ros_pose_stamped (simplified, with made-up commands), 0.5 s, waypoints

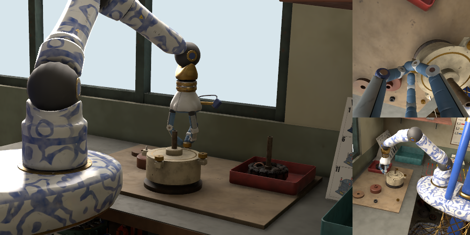R 526 131 119, 0 0 -100, -95 -30 0, 12, tips 0 -12 145, 11 -14 140, -11 6 145. Base. Camera -406 -1039 473, 60 78 -19, 80 -60 3
pose: {position: {x: 0.5258, y: 0.1313, z: 0.1192}, orientation: {x: -0.807, y: 0.590, z: -0.002, w: 0.001}}
gripper: {position: 0.0120}
thumb: {thumb_x: 0.0000, thumb_y: -0.0116, thumb_z: 0.1451}
index: {index_x: 0.0113, index_y: -0.0137, index_z: 0.1400}
middle: {middle_x: -0.0110, middle_y: 0.0063, middle_z: 0.1452}
base: {forward: 0.0000, left: 0.0000, turn_left: 0.000}

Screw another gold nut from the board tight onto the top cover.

pose: {position: {x: 0.5261, y: 0.1304, z: 0.1374}, orientation: {x: -0.838, y: 0.545, z: 0.002, w: -0.003}}
gripper: {position: 0.0442}
thumb: {thumb_x: 0.0000, thumb_y: -0.0256, thumb_z: 0.1468}
index: {index_x: 0.0319, index_y: 0.0233, index_z: 0.1474}
middle: {middle_x: -0.0225, middle_y: 0.0131, middle_z: 0.1466}
base: {forward: -0.0001, left: -0.0001, turn_left: 0.000}
